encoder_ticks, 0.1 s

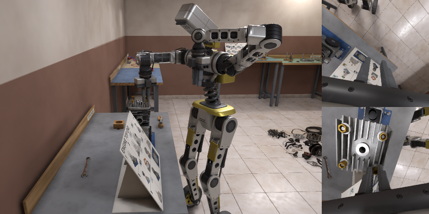R joints 90 12 -85 82 -91 95 164, 460 0 1051, 0 0 -100, -100 6 0, 12. L joints -18 122 39 121 -55 88 -134, 330 270 1181, 0 0 -100, 0 100 0, 24. Torso joints 479. Base. Camera 1028 1144 1431, -48 -82 -32, -87 50 0
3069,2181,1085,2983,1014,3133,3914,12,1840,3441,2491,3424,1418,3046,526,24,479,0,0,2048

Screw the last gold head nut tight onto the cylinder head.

3069,2182,1085,2983,1014,3133,3908,27,1840,3441,2491,3424,1418,3046,526,24,479,0,0,2048
